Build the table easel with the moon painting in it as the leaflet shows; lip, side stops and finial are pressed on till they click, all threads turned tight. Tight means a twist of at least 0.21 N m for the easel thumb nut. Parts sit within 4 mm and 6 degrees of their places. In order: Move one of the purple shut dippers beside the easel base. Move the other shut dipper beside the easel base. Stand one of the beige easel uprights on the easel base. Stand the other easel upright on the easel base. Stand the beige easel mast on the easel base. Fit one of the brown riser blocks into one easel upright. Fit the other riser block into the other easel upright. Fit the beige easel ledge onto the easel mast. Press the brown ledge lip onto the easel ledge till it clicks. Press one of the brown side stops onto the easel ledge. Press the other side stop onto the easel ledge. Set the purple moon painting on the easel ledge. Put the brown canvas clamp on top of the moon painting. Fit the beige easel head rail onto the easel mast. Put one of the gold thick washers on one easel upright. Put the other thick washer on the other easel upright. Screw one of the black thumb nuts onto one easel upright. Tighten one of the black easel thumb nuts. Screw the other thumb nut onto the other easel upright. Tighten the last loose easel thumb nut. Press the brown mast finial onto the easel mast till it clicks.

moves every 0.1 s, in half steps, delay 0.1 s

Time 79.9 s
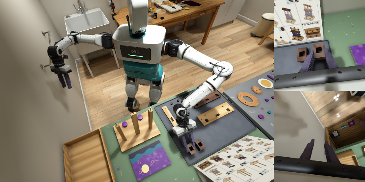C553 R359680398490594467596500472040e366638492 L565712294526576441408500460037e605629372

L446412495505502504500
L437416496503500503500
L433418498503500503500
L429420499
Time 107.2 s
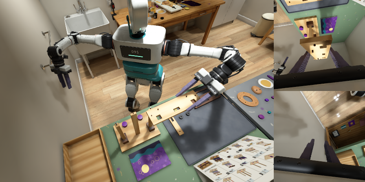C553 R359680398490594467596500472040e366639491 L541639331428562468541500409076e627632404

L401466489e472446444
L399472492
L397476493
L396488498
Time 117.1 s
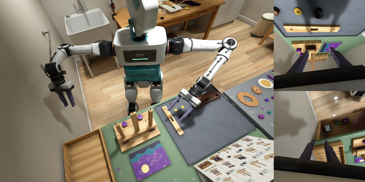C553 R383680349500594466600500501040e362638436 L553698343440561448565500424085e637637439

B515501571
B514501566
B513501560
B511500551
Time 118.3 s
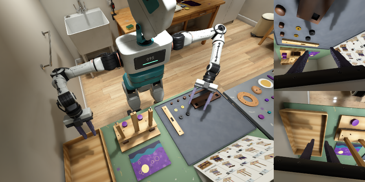C553 R423680307511594468594500534040e373639387 L586698356460561432586500449085e636637471

R512502508502498501500 L509502513503502497500
R530502518502498501460 L524506531505504494460
R558502534504496501500 L547512556509506492460
R581506547507494501500 L564514579512510489460
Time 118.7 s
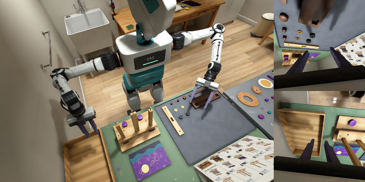C553 R430680311511595470594500535039e374637385 L592700363461566436585499447085e634638478

R597506552507494504500 L573512593512516489500
R605506553507496504500 L575510599512522489460e461520564
R605508556507496501500 L577508601511526491468e465522549
R603508558 L580506601508530494500e475516532
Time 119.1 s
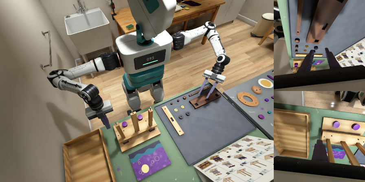C553 R450682321510596474592501538000e378632376 L607702381458573446577497436045e627641490

R596508557503498500500 L581506599507534495500e486508519
R585510555503498500500e549460440 L581508599507536495500e497502503
R563508541501498498500 L576512595507536495500e507496492
R537502524 L567518587507536495500e515494479
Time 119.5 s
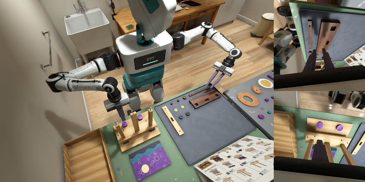C553 R471684334510597476592501540000e390622359 L627703405448577462556497417024e624643495

R516502512 L550528564508532497500
L533536539507524495500
L516542519507512495500
L505538507
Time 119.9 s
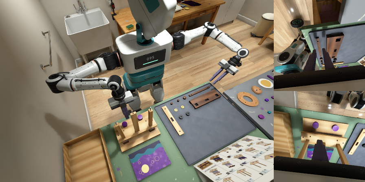C553 R473684335510597476592500540000e391621357 L634711415444579475540500408024e627641490

L502522501501500498500
hold
hold
L500512500
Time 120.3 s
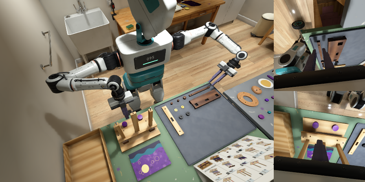C553 R473684335510597476592500540000e391621357 L634713415445580476540500408024e628641489

L500524500
L498536499
L500540497
L501534498
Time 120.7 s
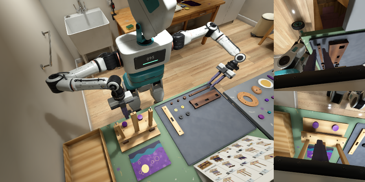C553 R473684335510597476592500540000e391621357 L634719415445580476540500408024e628640488

L500524500
L502516501
L503510500
L500504500
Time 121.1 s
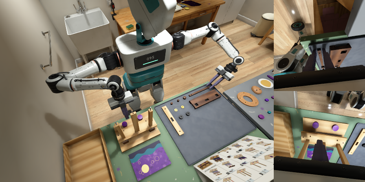C553 R473684335510597476592500540000e391621357 L635725415445580476540500408024e630640485

hold
hold
hold
L500500500500500500483
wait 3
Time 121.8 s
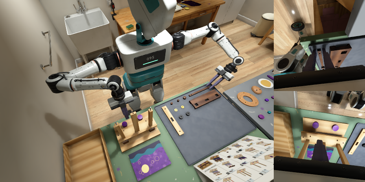C553 R473684335510597476592500540000e391621357 L634725415445580476540500408024e630640486

hold
hold
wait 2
L500492500
L500476500
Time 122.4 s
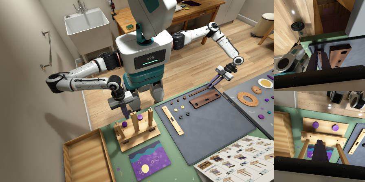C553 R473684335510597476592500540000e391621357 L634725415445580476540500408013e630640486

L494464498
L484460491e491512513
L461460477500502500500
L436462464
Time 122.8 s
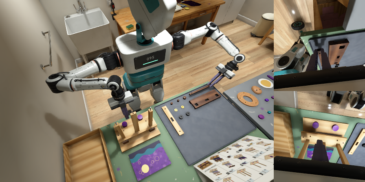C553 R473684335510597476592500540000e391621357 L633718414445580476540500408013e628641489

L419468456
L410470451
L410472448
L408472447
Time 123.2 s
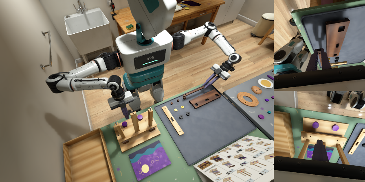C553 R473684335510597476592500540000e391621357 L613710404446581477539500408013e628640489

L408474447e515498476
L407476449e520496465
L405478447e525490453
L407480446
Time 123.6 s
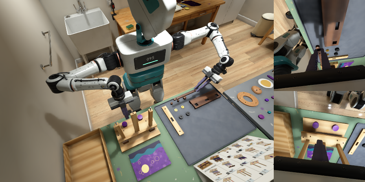C553 R473684335510597476592500540000e391621357 L593704393445580477539500408013e632639481

L410480446
L410480446
L408482444
L408484444
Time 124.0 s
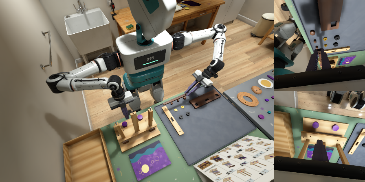C553 R473684335510597476592500540000e391621357 L572700381445580477539500408013e638634462

L408484444e510468387
L408486441e501464379
L408486441e488466376
L408488441e475468376
